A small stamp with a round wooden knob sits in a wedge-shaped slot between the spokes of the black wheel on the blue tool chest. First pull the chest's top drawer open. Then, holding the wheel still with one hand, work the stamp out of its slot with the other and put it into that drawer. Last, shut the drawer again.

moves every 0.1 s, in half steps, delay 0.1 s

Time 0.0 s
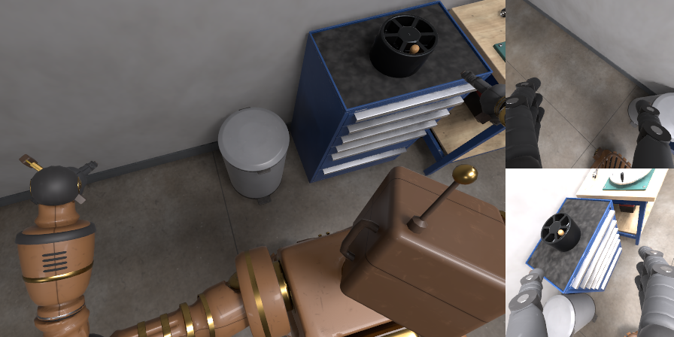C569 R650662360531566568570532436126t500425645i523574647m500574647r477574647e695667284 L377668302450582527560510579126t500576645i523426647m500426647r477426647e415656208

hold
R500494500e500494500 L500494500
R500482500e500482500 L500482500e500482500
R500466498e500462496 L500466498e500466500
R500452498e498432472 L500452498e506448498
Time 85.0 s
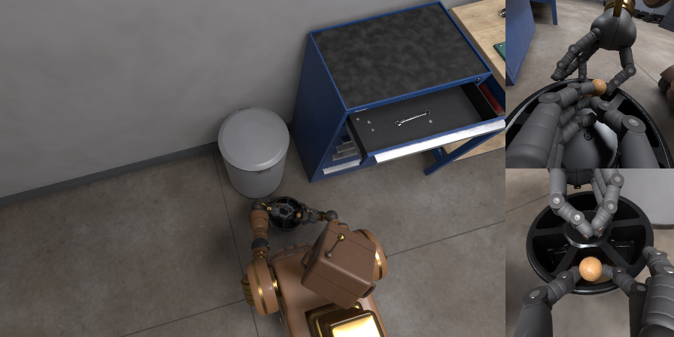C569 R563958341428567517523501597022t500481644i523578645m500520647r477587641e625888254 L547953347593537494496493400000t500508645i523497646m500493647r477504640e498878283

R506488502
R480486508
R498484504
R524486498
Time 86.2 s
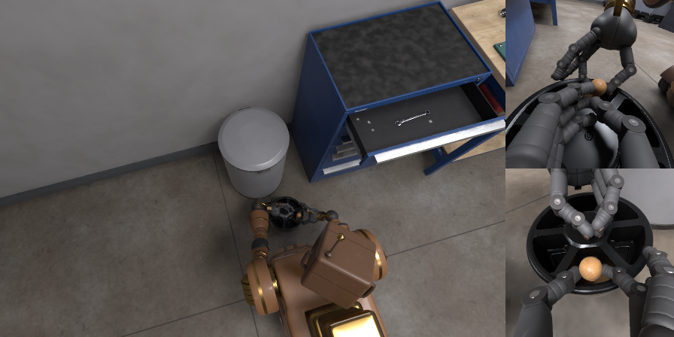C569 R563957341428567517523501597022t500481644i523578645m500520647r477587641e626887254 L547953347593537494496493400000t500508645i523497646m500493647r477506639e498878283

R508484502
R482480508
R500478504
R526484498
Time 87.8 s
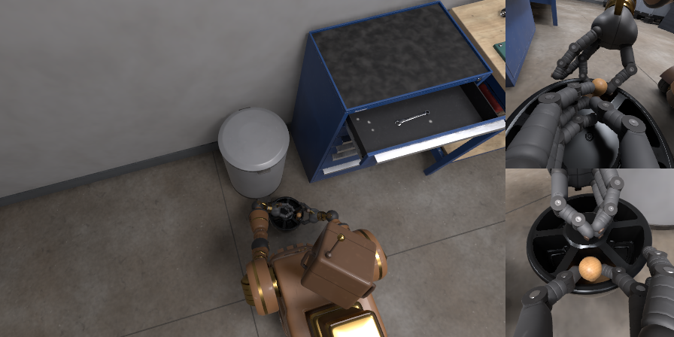C569 R563957341428567517523501597022t500480644i523578645m500520647r477587641e626887253 L547953347593537494496493400000t500508645i523497646m500493647r477506639e498878283

R506486502
R480482508
R500480504
R528484496
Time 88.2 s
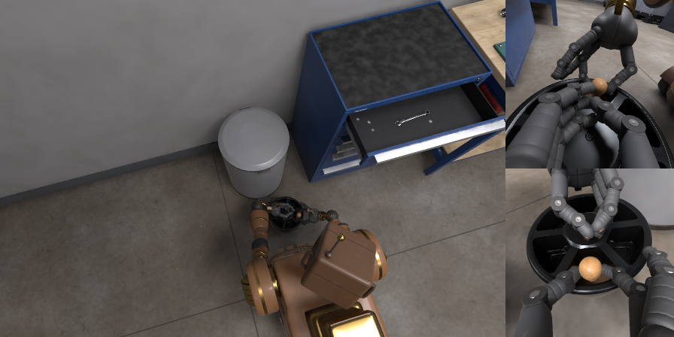C569 R563956341428567517523501597022t500480644i523578645m500520647r477587641e626887254 L547953347593537494496493400000t500508645i523497646m500493647r477506639e498878283

R520486498
R500482504
R496482504
R498484502
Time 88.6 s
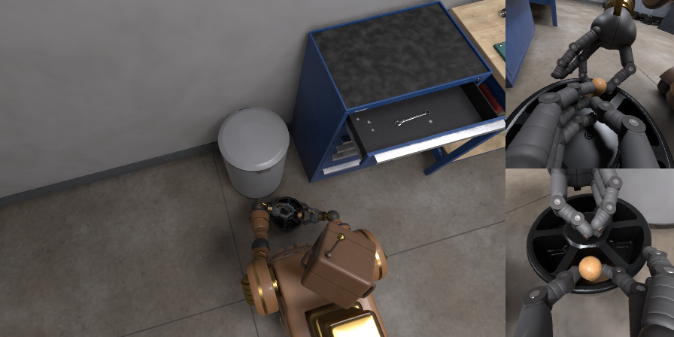C569 R564956341428567517523500597022t500480644i523578645m500520647r477587641e627887253 L548952347593536494496492400000t500508645i523497646m500493647r477505640e498878283

hold
hold
R512486500 L494526488
R516488500
R494488504 L492526488
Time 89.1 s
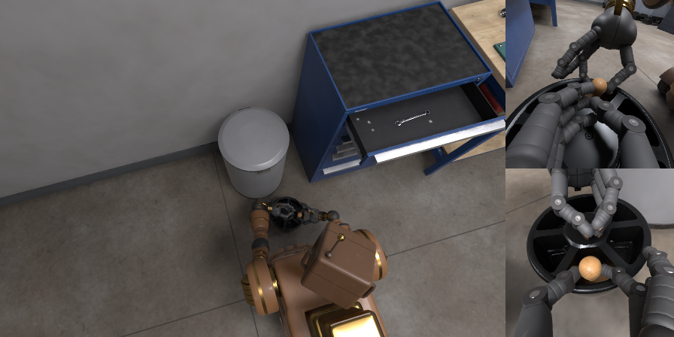C569 R565957340428567517523501597022t500480644i523578645m500520647r477587641e628887253 L549953346593536494496492400000t500508645i523497646m500493647r477505640e498878284

R474482510
R496482504
R524484498
R506486502
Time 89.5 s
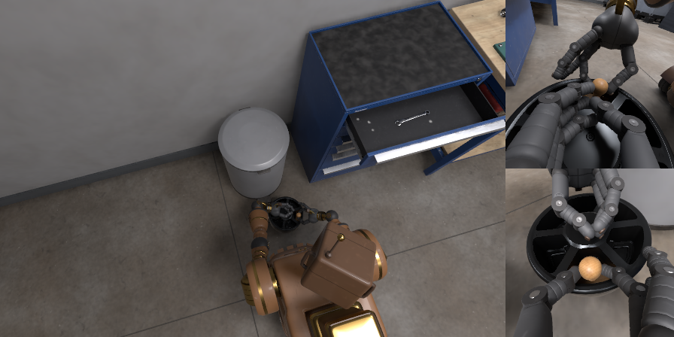C569 R563957341428567517523501597022t500480644i523578645m500520647r477587641e627887253 L548953347593536494496492400000t500508645i523497646m500493647r477506639e498878284

R480482508
R498480504
R524484498
R506484502 L500522484
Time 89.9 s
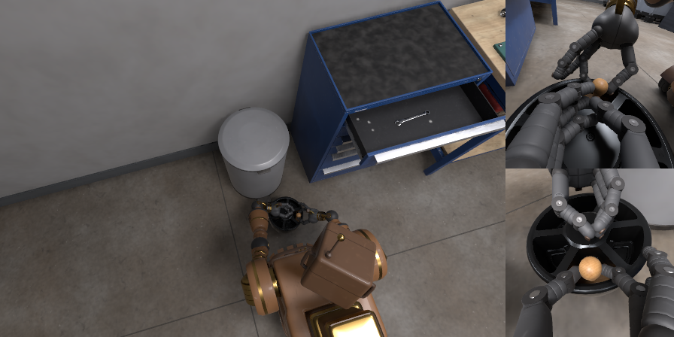C569 R563957341428567517523501597022t500480644i523578645m500520647r477587641e627887253 L548953347593537494496492400000t500508645i523497646m500493647r477506639e498878284

R480482508
R498480504
R524484498
R506486502
